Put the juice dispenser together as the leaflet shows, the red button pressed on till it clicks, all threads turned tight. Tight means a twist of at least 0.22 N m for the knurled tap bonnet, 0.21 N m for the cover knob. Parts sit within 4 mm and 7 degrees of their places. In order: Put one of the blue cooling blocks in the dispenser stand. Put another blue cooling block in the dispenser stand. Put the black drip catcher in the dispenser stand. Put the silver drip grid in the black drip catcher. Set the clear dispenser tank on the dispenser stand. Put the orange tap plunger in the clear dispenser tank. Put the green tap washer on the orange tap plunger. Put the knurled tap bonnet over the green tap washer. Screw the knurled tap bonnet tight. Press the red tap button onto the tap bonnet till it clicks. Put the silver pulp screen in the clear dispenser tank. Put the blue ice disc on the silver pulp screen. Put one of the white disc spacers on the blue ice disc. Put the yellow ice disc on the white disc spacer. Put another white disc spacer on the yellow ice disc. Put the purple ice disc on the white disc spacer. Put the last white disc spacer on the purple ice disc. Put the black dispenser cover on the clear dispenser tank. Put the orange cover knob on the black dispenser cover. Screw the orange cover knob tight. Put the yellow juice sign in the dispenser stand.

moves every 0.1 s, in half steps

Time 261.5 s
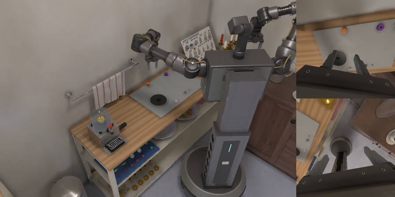C541 R676733630500600500600500496110e729642600 L503784664500600500593500537054e481696611

B500500458
L498500499 B500500468
L497500498 B500500480
B500500491
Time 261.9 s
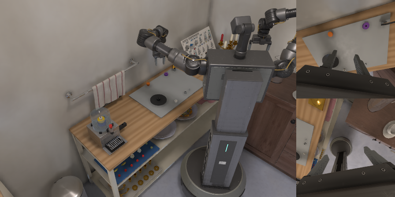C541 R685733624500600500599500486110e735642589 L516784675500600500596500527054e488696625

R494498501 L497500498
hold
L498500499
R503502499
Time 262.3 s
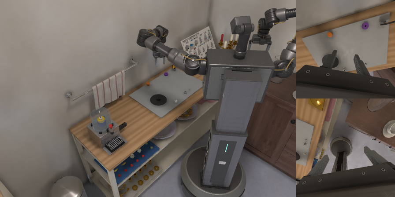C541 R684733624500600500599500486110e735642588 L516784675500600500596500527054e488696625

hold
hold
hold
hold
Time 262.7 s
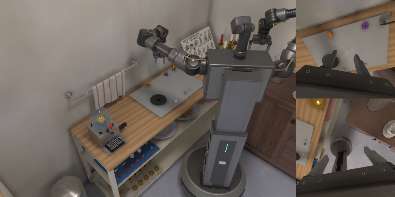C541 R685733624500600500599500486110e735642589 L516784675500600500596500527054e488696624

L505518513500506500500
L514538529500514500500
L523560544500520500500
L528574555500526500500
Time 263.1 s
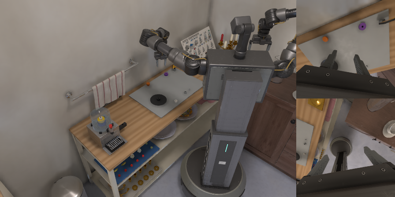C541 R685733624500600500599500486110e735642589 L518791680500600500598500518054e493699630

L529580561500530500500
L528582562500530500500e556554557
L531582562503530499500
L531584562503530499500
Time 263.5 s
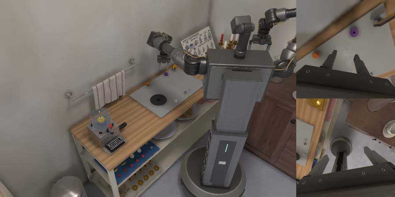C541 R685733624500600500599500486110e735642589 L525811695500600499600500494054e506710643

L529578561502528501500e576566549
L526572554502526501500
L523560544501522498500
L517546536503518499500
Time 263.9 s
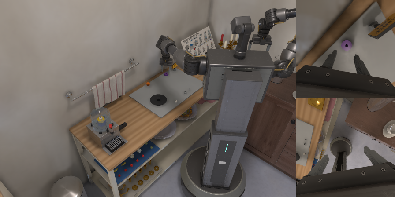C541 R685734624500600500599500486110e735642588 L531825705500600499597499477054e522723652

L512532525502512501500
L509522516502508501500
L505510511
hold
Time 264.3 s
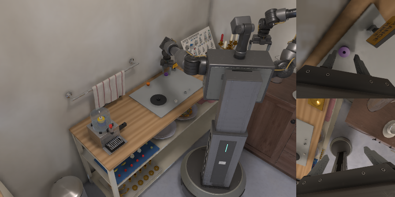C541 R685734624500600500599500486110e735642588 L532829709500600500596500472054e529728654

hold
hold
hold
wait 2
L496506502
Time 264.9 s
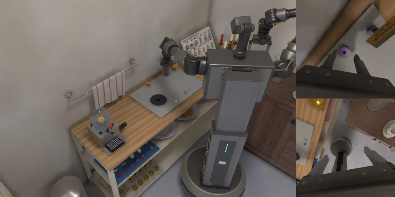C541 R685733624500600500599500486110e735642589 L532829709500600500596500472054e529728654

L492514504
L493520503
L497522501e514532500
L500520500e513530499
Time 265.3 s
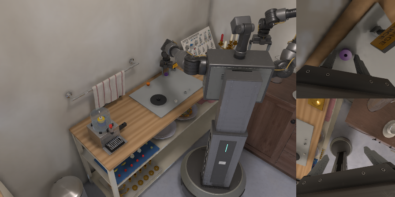C541 R685733624500600500599500486110e735642589 L531833709500600500596500472054e532732654

L498516499e510518499
L500508500500500500500
hold
hold
L500498500500500500495
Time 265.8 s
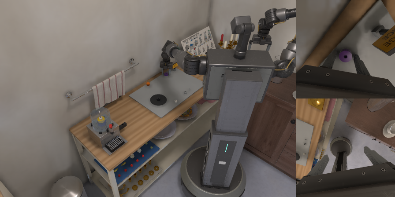C541 R685733624500600500599500486110e735642589 L531835709500600500596500472054e533735654

hold
L500500500500500500495
L500500500500500500495
hold
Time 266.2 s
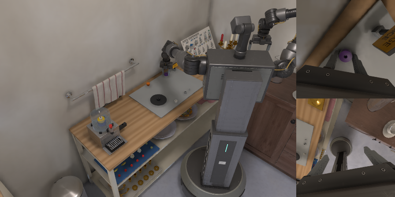C541 R685733624500600500599500486110e735642589 L531835709500600500596500472044e533735654

L500500500500500500495
hold
L500500500500500500495
hold
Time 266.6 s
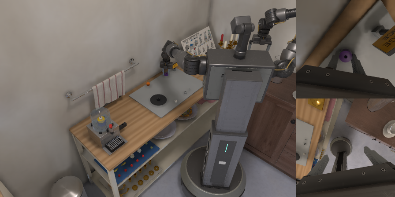C541 R685733624500600500599500486110e735642589 L531835709500600500596500472037e533735654

L500498500500500500495
hold
L498500499500500500495
L498500499
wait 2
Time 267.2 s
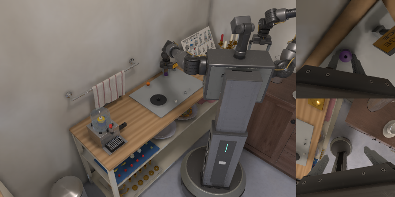C541 R685733624500600500599500486110e735642589 L531835709500600500596500472037e533735654

L499474497
L496448492500498500500
L483424474500494500500
L471414454498490499500
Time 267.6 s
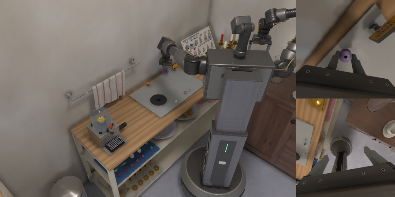C541 R685734624500600500599500486110e735642589 L529823706499600500597501475037e524726652

L462410441498488499500
L460414434498488499500
L460416434498488499500
L460416434498486499500
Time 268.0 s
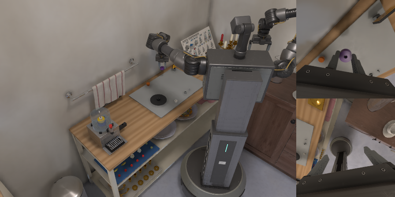C541 R685733624500600500599500486110e735642589 L520805693500600500599500483037e504713641

L458414433499486502500
L458416433499488502500e440450438
L461420436498488499500e451448440
L462424438498488499500e455450438
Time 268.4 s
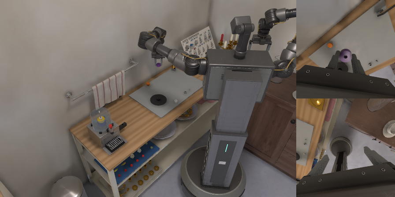C541 R685734624500600500599500486110e735642589 L512788679500600501600500492037e490702628

L468436447497490501500e467460449
L475450459497492501500e476472460
L483466472497494501500e485484473
L488478482498496499500e489488481
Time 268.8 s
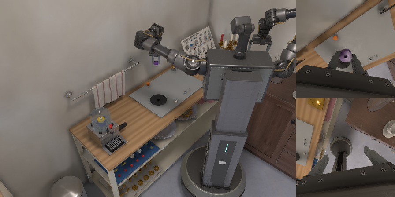C541 R685733624500600500599500486110e735643588 L507778672500600500600500497037e484696618

L494488491
hold
hold
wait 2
B500500503
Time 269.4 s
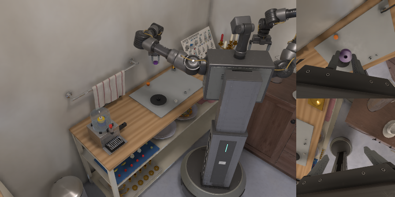C541 R685734624500600500599500486110e735642589 L506777671500600500600500498037e483695617

B500500510
B500500522
L498500499500498500500 B500500534
B500500545
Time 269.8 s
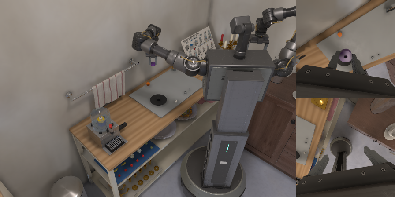C541 R680734628500600500600500492110e732642595 L499777664500600500600500504037e479695609

R496500499 L497500498 B500500554
R497500501 L497500498 B500500562
B500500569
L499500497 B500500574
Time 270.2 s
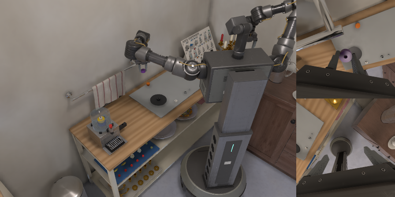C541 R663734637500600500600500510110e720642614 L478777639500600500597500522037e468695582

L499500497 B500500577
R498498499 B500500579
B500500579
B500500577
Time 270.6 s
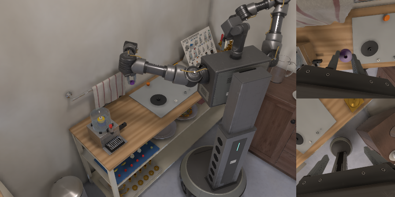C541 R638733643500600500594500533110e699642635 L458777603500600500589500545037e463696544

B500500572
B500500567
B500500561
R503500499 B500500552
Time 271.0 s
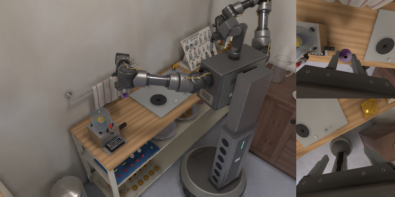C541 R617733644500600500586500551110e678642648 L449777568500600500579500562037e465696512

B500500543
L501498503 B500500532
L502498504 B500500520
R503502502 B500500509
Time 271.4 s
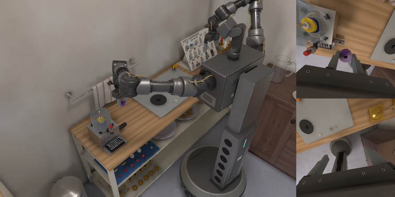C541 R607733643500600500580500559110e667642653 L447777551500600500572500569037e468695496

L502500504
R503500502
hold
hold
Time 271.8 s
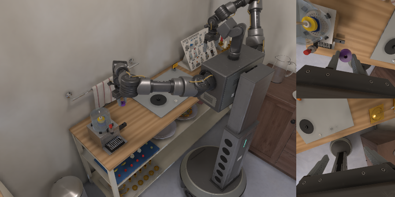C541 R606734643500600500580500560110e667642654 L447777551500600500572500570037e468695496

hold
L479492488500490500500
L455484477500476500500
L431478463500464500500
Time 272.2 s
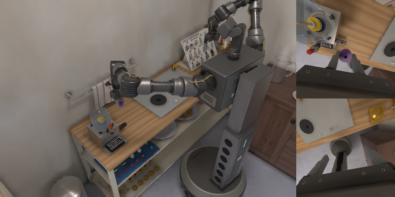C541 R606733643500600500580500560110e667642654 L442775548501600500566499575037e468695495

L416474453499458502500
L411472450499456502500
L415472455499458502500
L426474463499462502500
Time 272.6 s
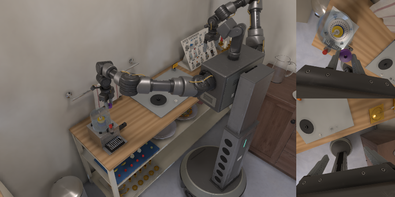C541 R606733643500600500580500560110e667642654 L424770538501600500540499592037e468694499

L442478471499470502500
L460486480499480502500
L473490487499488502500
L488496492499494502500
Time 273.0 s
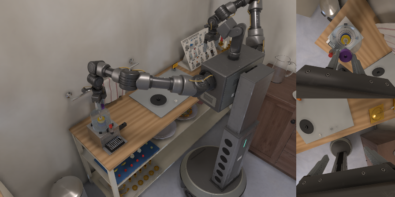C541 R606733643500600500580500560110e667642654 L415767534500600500524500597037e468692505

L497498498
hold
hold
hold
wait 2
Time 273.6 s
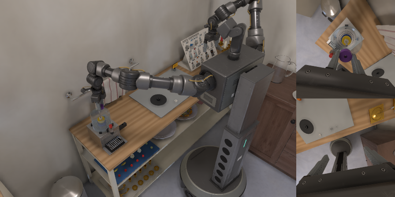C541 R606733643500600500580500560110e667642654 L414767533500600500523500597037e468692505

hold
hold
L489510502
L475522505
L475526505
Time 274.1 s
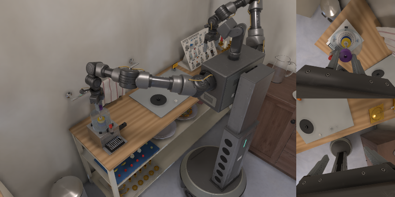C541 R606733643500600500580500560110e667642654 L411770534500600500523500597037e467693509

L483522503
L493518500500500500500
L498514499
L500512500
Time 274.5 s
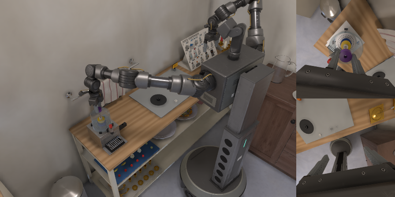C541 R606733643500600500580500560110e667642654 L410773534500600500523500597037e466696513

L502510501
L502506501
L500502500
hold
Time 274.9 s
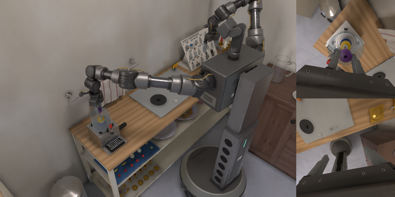C541 R606733643500600500580500560110e667642654 L410775534500600500523500597037e466697512

hold
L502516501
L500536500
L501546498
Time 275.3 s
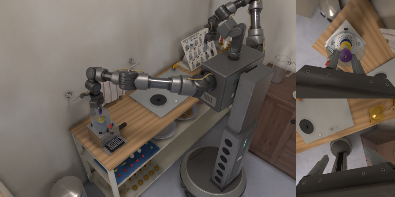C541 R606733643500600500580500560110e667642654 L410780534500600500523500597037e466699512

L500548500
L500544500
L501538498
L500526500
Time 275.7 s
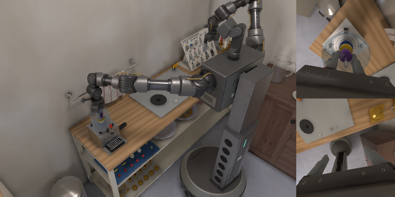C541 R606733643500600500580500560110e667642654 L410788534500600500523500597037e465704512

L500518500
hold
hold
hold
L500500500500500500511
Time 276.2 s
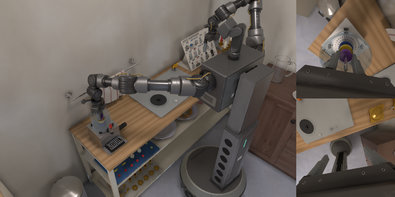C541 R606733643500600500580500560110e667642654 L410790534500600500523500597037e465705512

hold
hold
hold
L502496501
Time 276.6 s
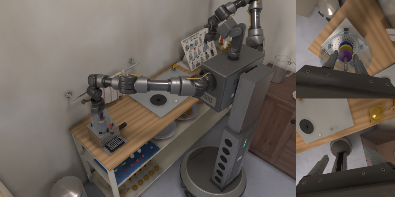C541 R606733643500600500580500560110e667642654 L410790534500600500523500597048e465705512

L502476501
L500450500e504466501
L500420500
L508406503500502500495
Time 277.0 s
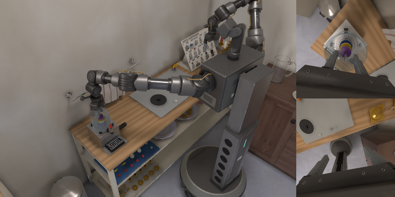C541 R606733643500600500580500560110e667643654 L410780534500600500523500597048e466699512

L533430520500510500500
L560468536498522499500
L578506545498528499495
L584530551500532500500
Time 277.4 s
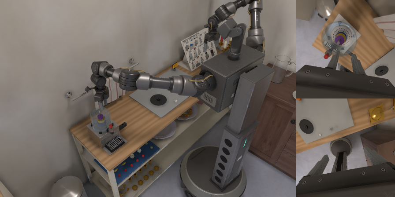C541 R606733643500600500580500560110e667643654 L421772541500600499535501594038e468693504

L587540554501532498500
L587542554501532498500
L589542555501532498500e498506503
L590542556501532498500
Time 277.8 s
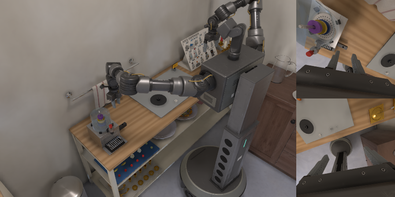C541 R606733643500600500580500560110e667642654 L439781552500600499557501582038e467696501

L590540556501532498500
L590542553501532498500
L590542553501532498500
L587542554501532498500
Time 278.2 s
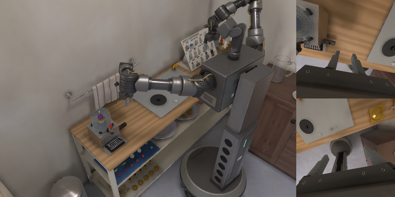C541 R606733643500600500580500560110e667642654 L458789563500600500574501567038e466698508

L589542555501534498500e498504564
L587540554501532498500e501504570
L590540553500532500500e502514576
L587540554500532500500e504520580
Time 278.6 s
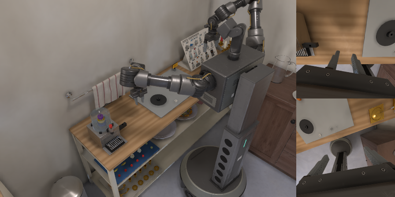C541 R606733643500600500580500560110e667642654 L476798574500600500588500547038e466700522

L587542554501532498500e510522586
L587540554501532498500
L590540553501532498500
L590540553501532498500
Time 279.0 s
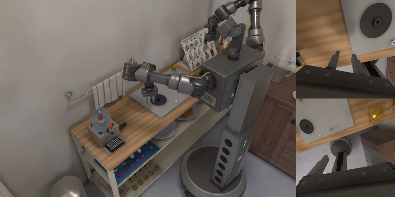C541 R606733643500600500580500560110e667642654 L495807586500600500597500525038e469705541

L588540552500532500500
L587540554500532500500e541530597
L589540555500532500500e550532598
L587540554501532498500e554530592
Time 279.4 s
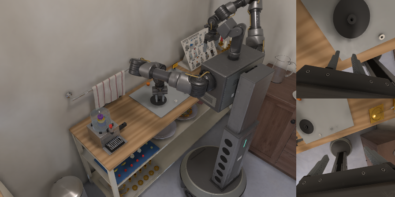C541 R606733643500600500580500560110e667642654 L514815597500600499600500502038e478711562

L587540554501532498500e558534585
L586540551502532501500
L585538550502532501500
L577534547501528498500
